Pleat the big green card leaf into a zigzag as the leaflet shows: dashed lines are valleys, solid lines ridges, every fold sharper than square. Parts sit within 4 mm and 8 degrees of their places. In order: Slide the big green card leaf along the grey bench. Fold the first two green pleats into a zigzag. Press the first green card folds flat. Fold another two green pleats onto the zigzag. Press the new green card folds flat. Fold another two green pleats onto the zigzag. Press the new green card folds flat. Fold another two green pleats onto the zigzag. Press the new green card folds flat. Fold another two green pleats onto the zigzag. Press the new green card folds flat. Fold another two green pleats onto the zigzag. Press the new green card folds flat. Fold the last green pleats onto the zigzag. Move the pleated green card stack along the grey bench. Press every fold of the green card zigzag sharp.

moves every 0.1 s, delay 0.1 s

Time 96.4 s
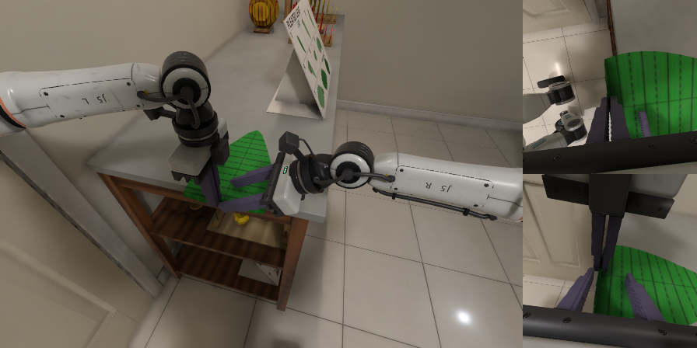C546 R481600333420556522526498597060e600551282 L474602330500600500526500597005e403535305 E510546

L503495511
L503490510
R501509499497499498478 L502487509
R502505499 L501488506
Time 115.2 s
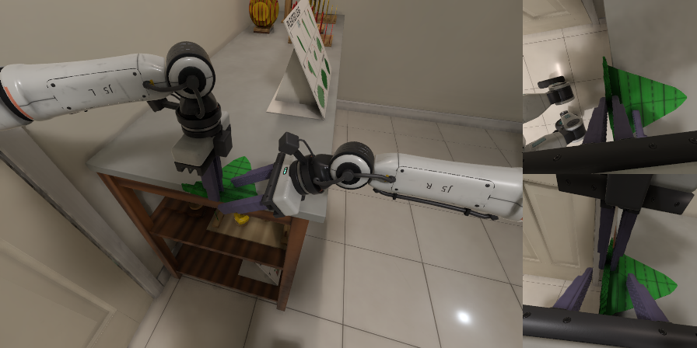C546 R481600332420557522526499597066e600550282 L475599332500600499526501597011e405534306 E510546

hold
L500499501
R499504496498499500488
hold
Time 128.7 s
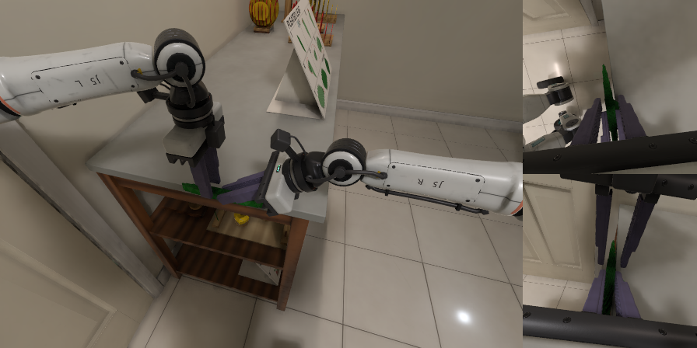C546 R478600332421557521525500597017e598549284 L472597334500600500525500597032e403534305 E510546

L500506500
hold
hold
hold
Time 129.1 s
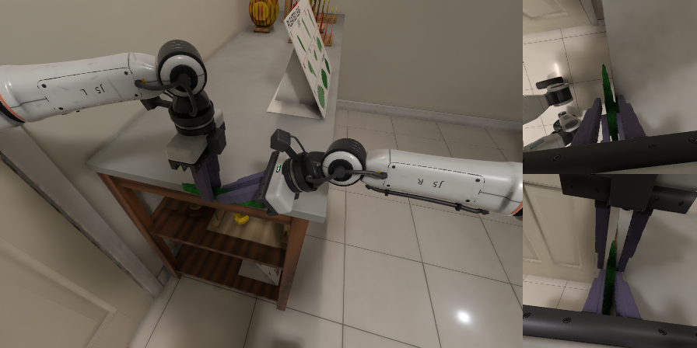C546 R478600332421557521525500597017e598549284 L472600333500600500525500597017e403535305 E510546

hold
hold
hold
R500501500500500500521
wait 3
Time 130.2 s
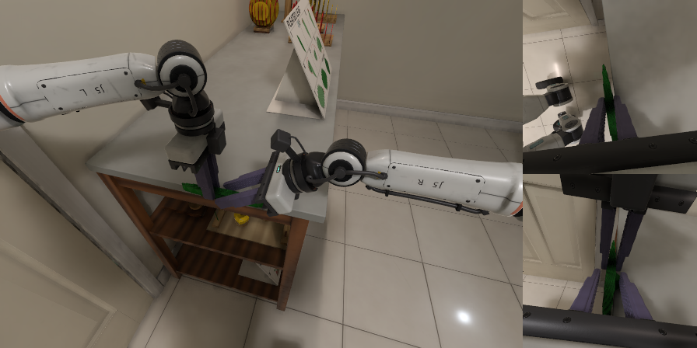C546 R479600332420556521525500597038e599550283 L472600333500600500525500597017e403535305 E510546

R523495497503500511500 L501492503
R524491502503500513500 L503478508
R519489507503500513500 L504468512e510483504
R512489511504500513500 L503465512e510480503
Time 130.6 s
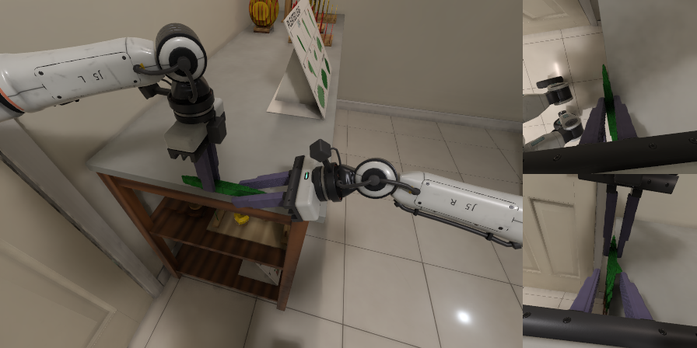C546 R489596332411540523525501597038e609563271 L473591337500600500525500597017e405531306 E510546

R505487512504500513500 L503465512
R501486513504500513500 L503466513
R499485513504500513500 L503474513
R499486513503500513500 L503489512
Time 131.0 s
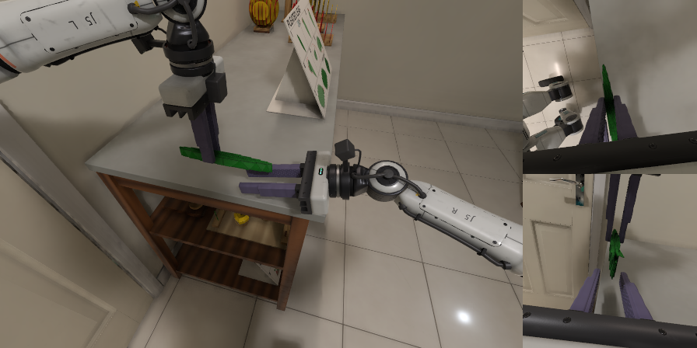C546 R490591337406523524525500597038e607573267 L474578341500600500525500597017e408525306 E510546

R496488515503500512500 L503498512
R489491517503501510500 L503501512
R481494515502501508500 L502501509
R476498511502500506500 L501500505
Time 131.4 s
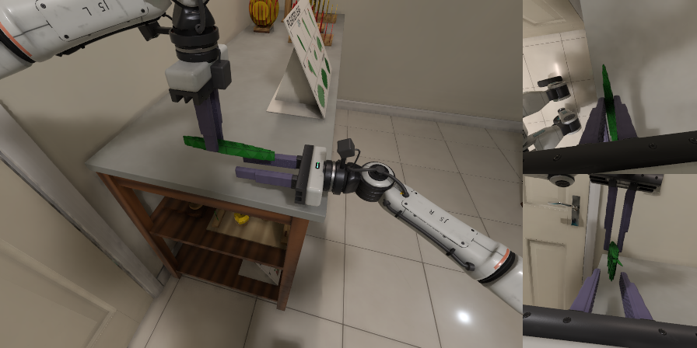C546 R487586344403505525525500597038e598583266 L476576346500600500525500597017e412524308 E510546

R480498506501500504500 L500500501
R490495502
R498491501
R500487500
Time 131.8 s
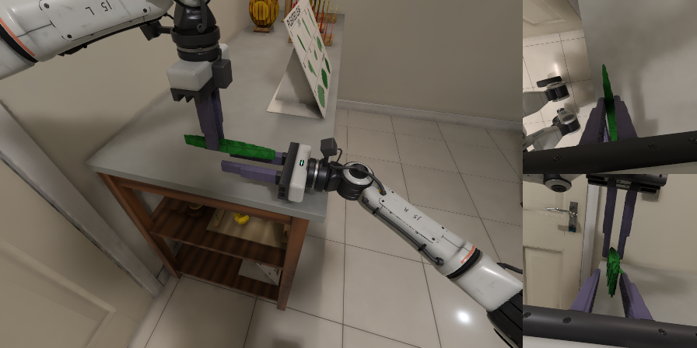C546 R480583346403500525525501597038e590586269 L476576347500600500525500597017e413524308 E510546

R500488500
R500492500
hold
hold
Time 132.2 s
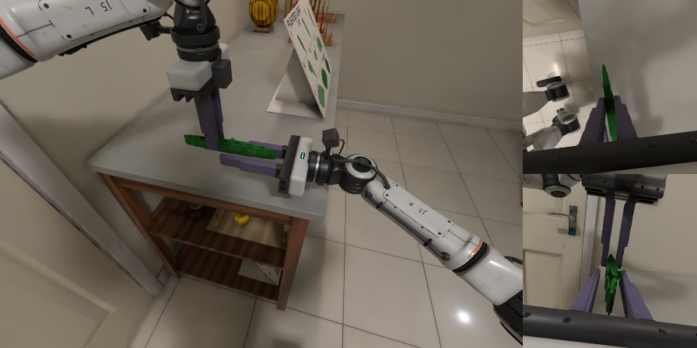C546 R480580346403501525525501597038e592584270 L476576347500600500525500597017e413524308 E510546

R500500500500500500462
hold
hold
hold
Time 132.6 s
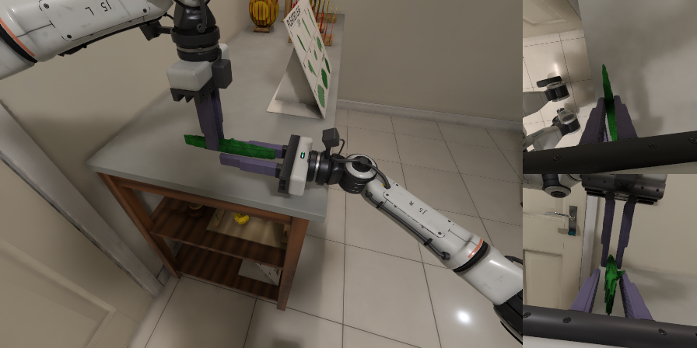C546 R480580346403501525525501597038e592584270 L476576347500600500525500597017e413524308 E510546

hold
hold
hold
hold
hold
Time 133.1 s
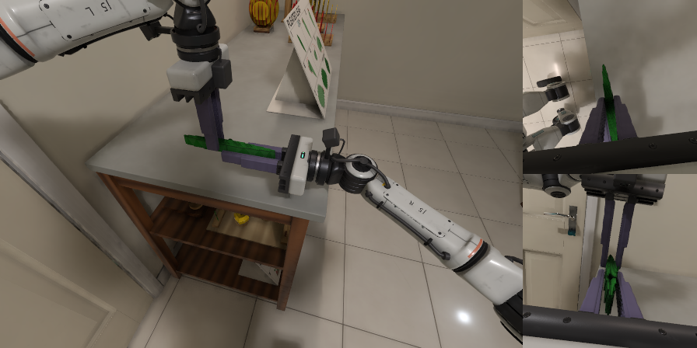C546 R480580346403501525525501597018e592584270 L476576347500600500525500597017e413524308 E510546

hold
hold
hold
R500500500500500500511
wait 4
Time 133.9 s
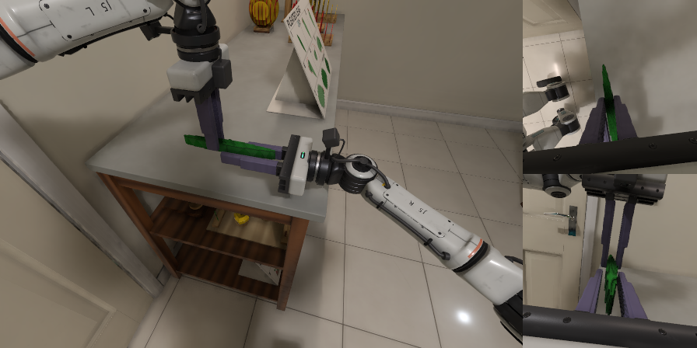C546 R480580346403500525525501597029e592584270 L476576347500600500525500597017e413524308 E510546

hold
R510501497
R527503493
R531503492
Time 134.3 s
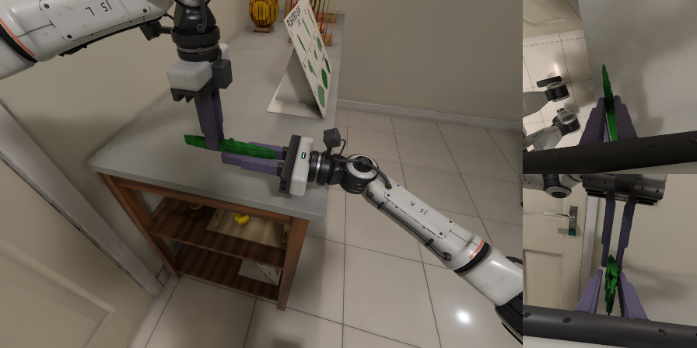C546 R484580345403501525525501597029e595584267 L476576347500600500525500597017e413524308 E510546

R519501494
R507500497
hold
hold
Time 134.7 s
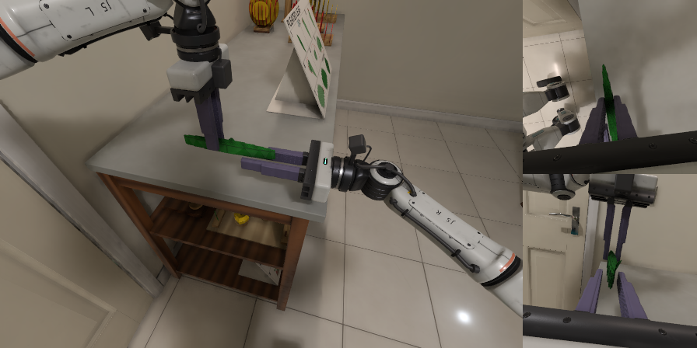C546 R491581343403501525525501597029e599584264 L476576347500600500525500597017e413524308 E510546

R500500500
R500500500500500500472
hold
hold
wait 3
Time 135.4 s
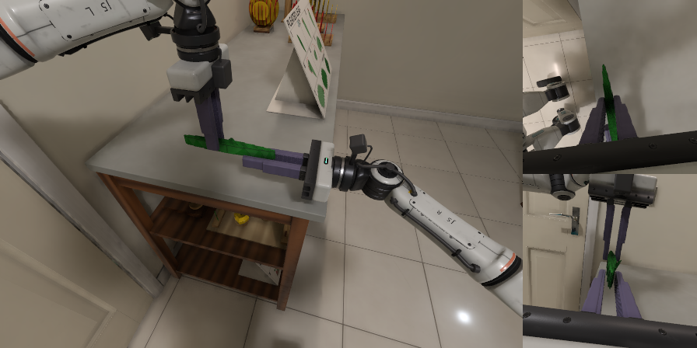C546 R491581343403501525525500597015e599585264 L476576347500600500525500597017e413524308 E510546

hold
hold
R500500500500500500510
hold
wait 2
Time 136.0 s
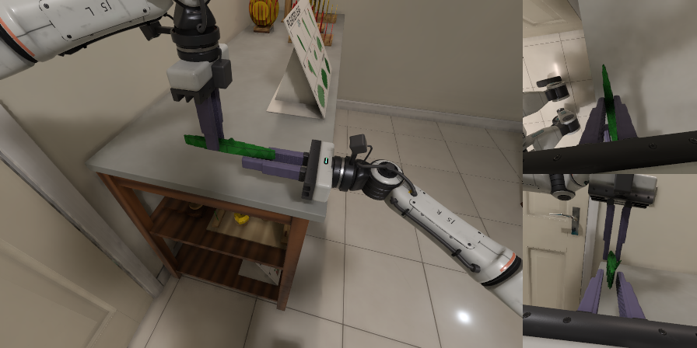C546 R491581343403501525525501597025e599585264 L476576347500600500525500597017e413524308 E510546

R505500499
R515500496
R517500495
R511501497
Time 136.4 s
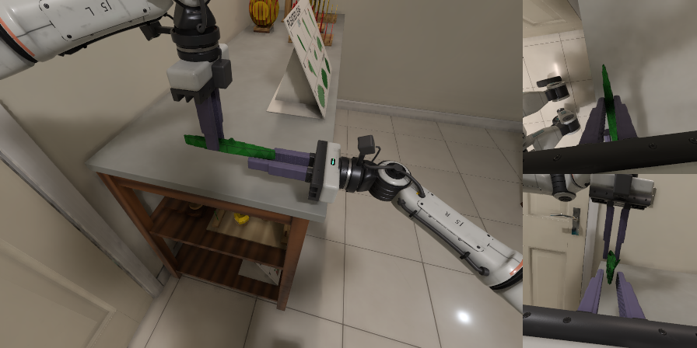C546 R495581342403501525525501597025e601584263 L476576347500600500525500597017e413524308 E510546

R504500499
hold
hold
R500500500500500500475
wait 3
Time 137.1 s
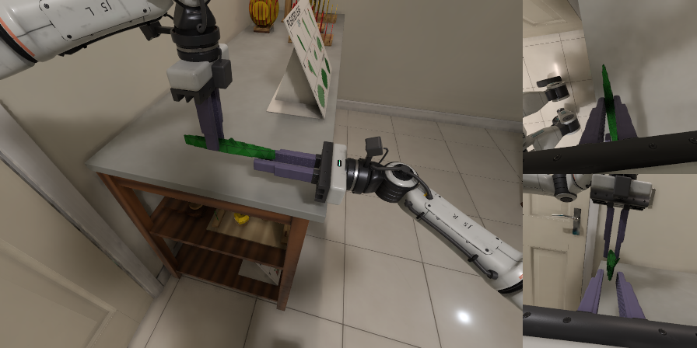C546 R497581342403501525525501597025e602584261 L476576347500600500525500597017e413524308 E510546

hold
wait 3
R500500500500500500510
hold
hold
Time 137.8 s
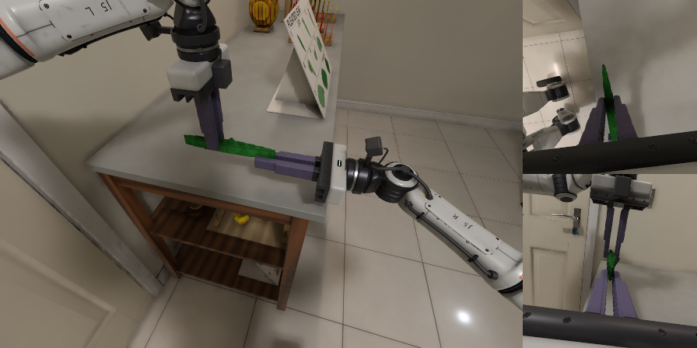C546 R497581342403501525525501597011e602584261 L476576347500600500525500597017e413524308 E510546

hold
R503500499
R508500497
R510500496
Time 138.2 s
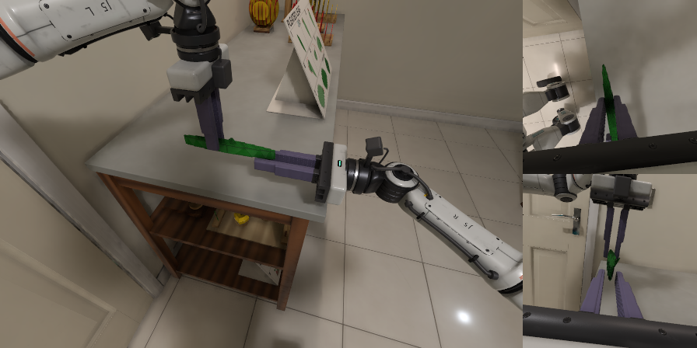C546 R497581341403501525525501597021e603584261 L476576347500600500525500597017e413524308 E510546

R506500498
R502500499
hold
R500500500500500500479
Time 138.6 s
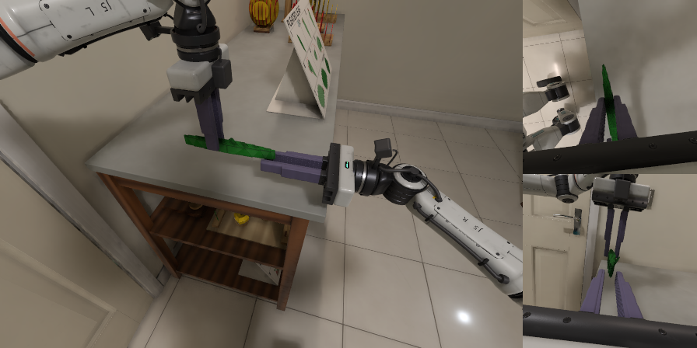C546 R500581340403501525525501597021e604584259 L476576347500600500525500597017e413524308 E510546

hold
R500500500
hold
hold
hold
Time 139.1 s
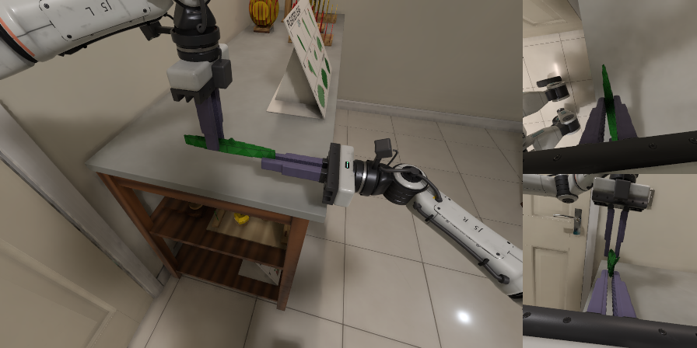C546 R500581340403501525525500597009e604584259 L476576347500600500525500597017e413524308 E510546

hold
hold
R500500500500500500511
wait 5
R503500499
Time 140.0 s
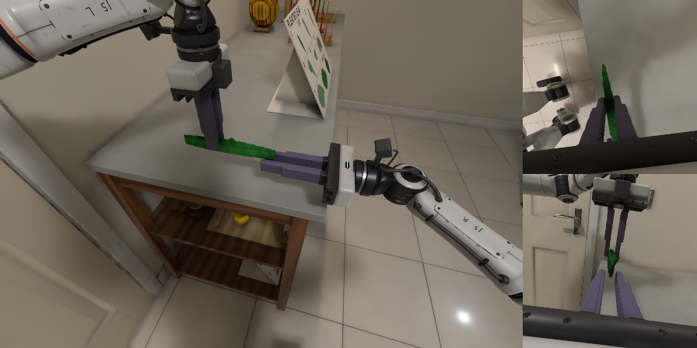C546 R500581340403501525525500597020e604584259 L476576347500600500525500597017e413524308 E510546

R508500498
R510500497e506497495
R507500498e505497497
Re502499499
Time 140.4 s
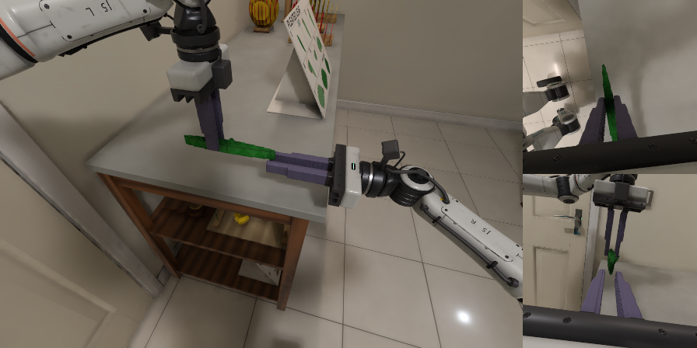C546 R504581340403501525525501597020e607584258 L476576347500600500525500597017e413524308 E510546

hold
R500500500500500501480
hold
R500500500
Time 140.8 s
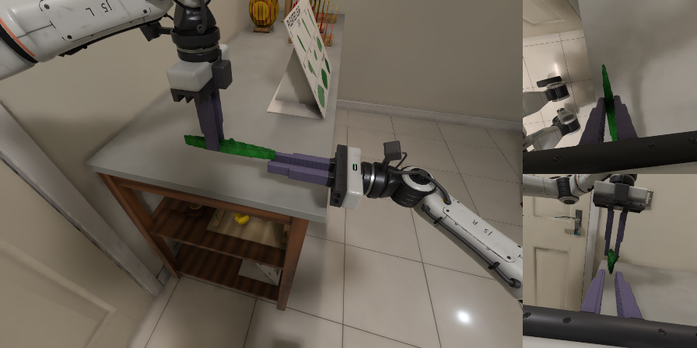C546 R504581339403500525525501597020e607584257 L476576347500600500525500597017e413524308 E510546

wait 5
R500500500500500500510
hold
hold
hold
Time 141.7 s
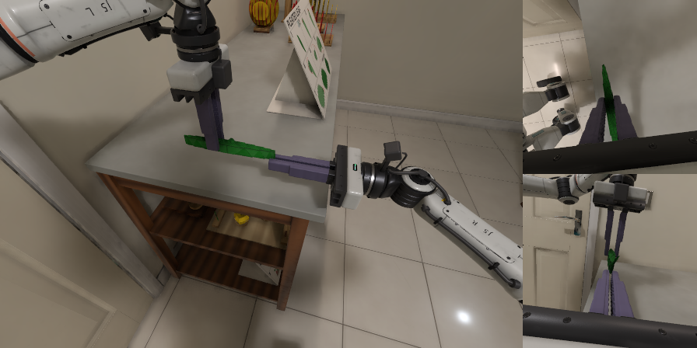C546 R504581340403500525525501597005e606584257 L476576347500600500525500597017e413524308 E510546

hold
hold
R501500500
R504500499
R506500499
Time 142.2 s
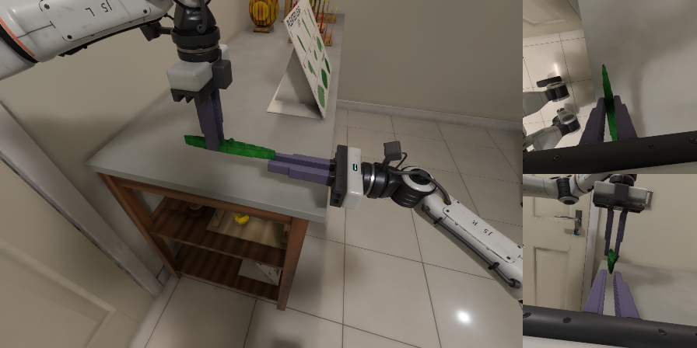C546 R504581339403500525525501597015e607584257 L476576347500600500525500597017e413524308 E510546

R504500499
hold
hold
R500500500500500499485
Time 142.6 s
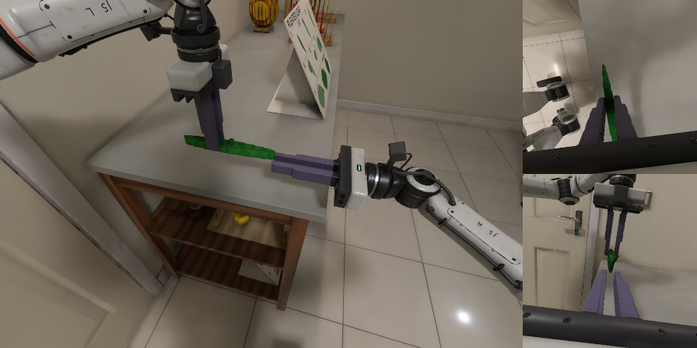C546 R506581339403500525525501597015e607584256 L476576347500600500525500597017e413524308 E510546

hold
hold
hold
hold
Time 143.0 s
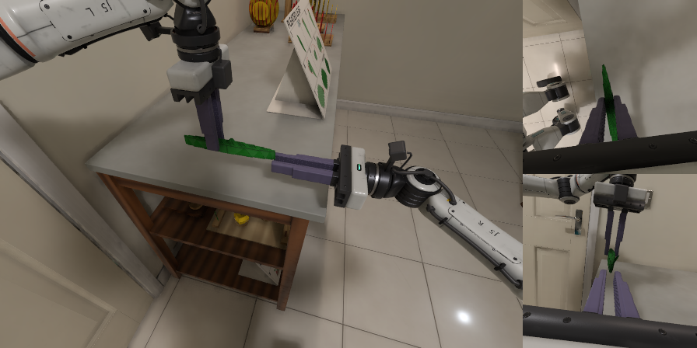C546 R506581339403501525525501597001e608583257 L476576347500600500525500597017e413524308 E510546

hold
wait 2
R500500500500500501529
hold
R500500500500500500500
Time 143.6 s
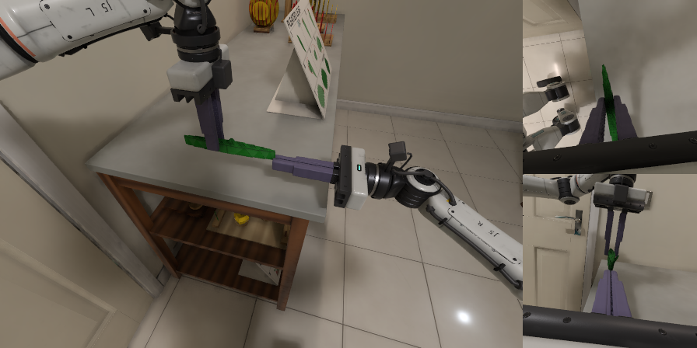C546 R506581339403500525525501597002e607584256 L476576347500600500525500597017e413524308 E510546

hold
hold
hold
R505499494500500499500
R513496485500500498500
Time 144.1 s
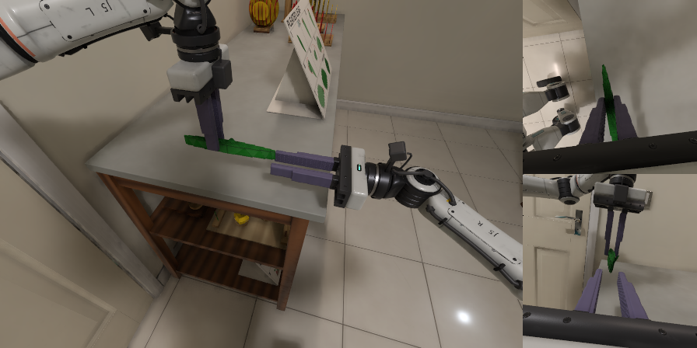C546 R506581339403500525525501597030e609583256 L476576347500600500525500597017e413524308 E510546

R518494478500500497500 L501508503
R519495476499500497500 L503522509
R519495476499500497500 L504532513
R519494476499499497500 L504534513
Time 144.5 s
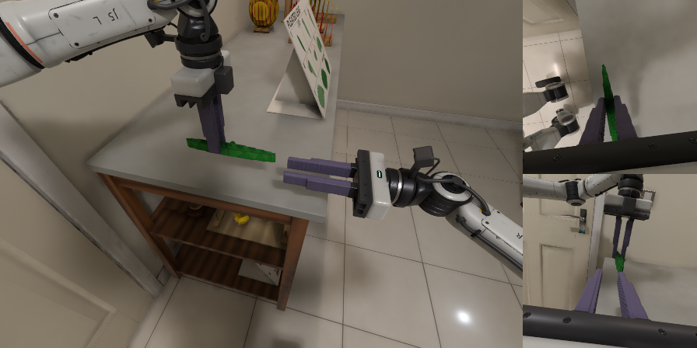C546 R514579329404505526526500597030e619578246 L476583350500600500525500597017e415528309 E510546

R519494476499499497500 L503530512
R518494476499499497500 L502526509
R514495482499499498500 L501521505
R506498492 L501516502
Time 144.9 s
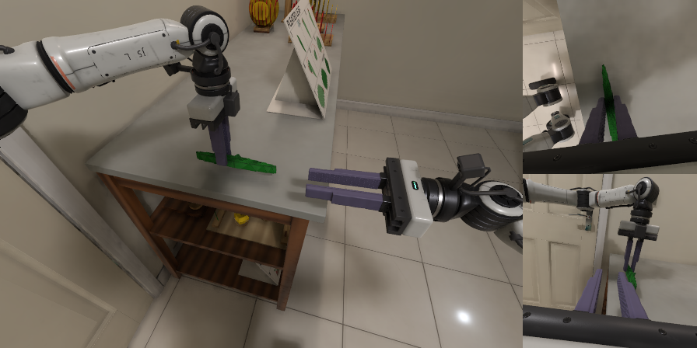C546 R522576319404510525526500597030e626572237 L477596354500600500525500597017e417533311 E510546

L501510501
R500500500 L500504500
L500501499
hold
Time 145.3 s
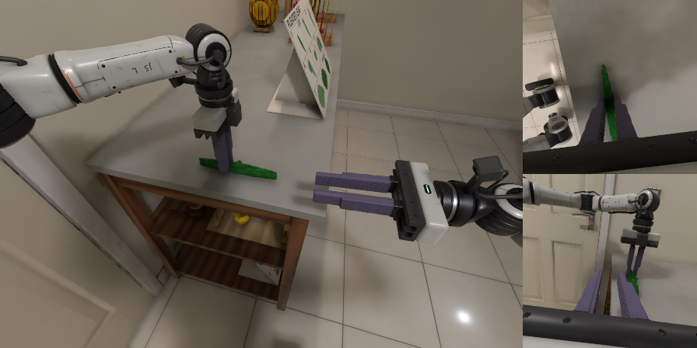C546 R523576318404510525525501597030e626572237 L478599355500600500525500597017e416534311 E510546

hold
L500500500500500500540
L500500500500500500540
L500500500500500500540
L500500500500500500540
L500500500500500500540
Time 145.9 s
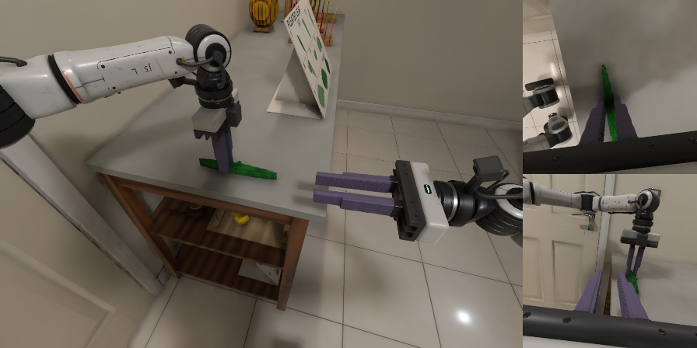C546 R523576318404510525525501597030e626572237 L478600354500600500525500597032e416534311 E510546

L500500500500500500540
L500500500500500500540
L500500500500500500540
L500500500500500500540
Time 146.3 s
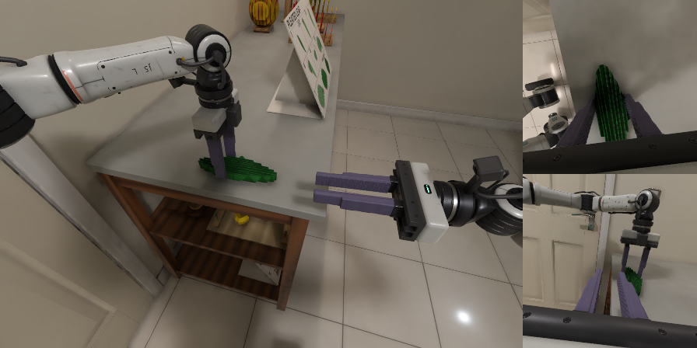C546 R523576318404510525525501597030e626572237 L478600354500600500525500597078e416534311 E510546

L500500500500500500527
hold
hold
hold
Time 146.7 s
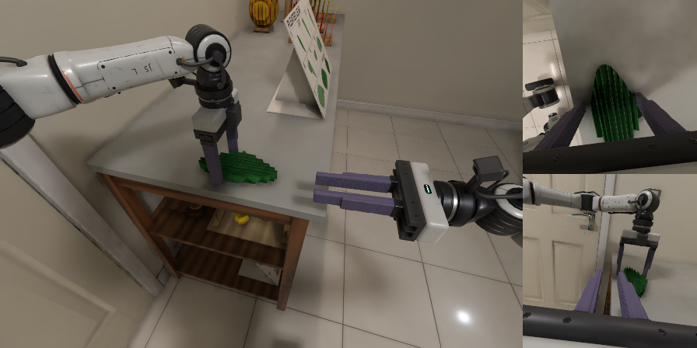C546 R523576318404510525525501597030e626572237 L478600354500600500525500597103e416534311 E510546

hold
L500493499
L499481498
L498473495
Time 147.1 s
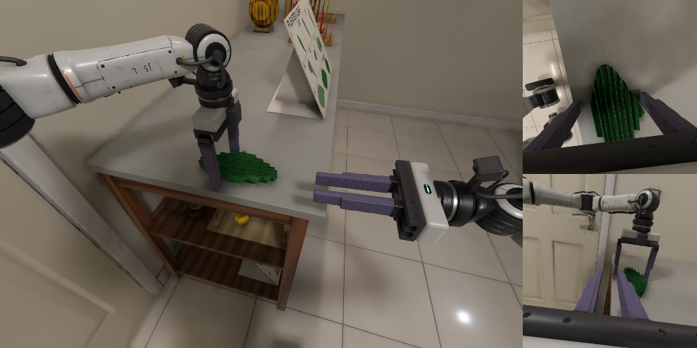C546 R523576318404510525525501597030e626572237 L478598354500600500525500597116e416534310 E510546

L496472490
L493475483
L489478475
L487481471
